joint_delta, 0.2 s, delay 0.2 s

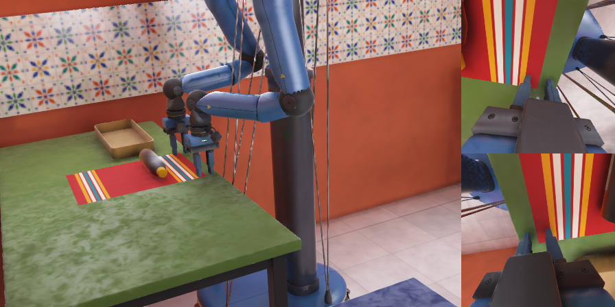R joints -4 -35 121 0 -86 -86, 218 -206 13, 1 0 -100, 100 0 1, 30. L joints -52 -21 113 0 -92 -38, 218 40 13, 1 0 -100, -100 0 -1, 30. Torso joints 746. Base. Camera 731 1545 607, -35 -88 -32, -91 40 -8

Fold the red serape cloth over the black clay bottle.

R505512493502490495482 L513507491501500487482 B500500500
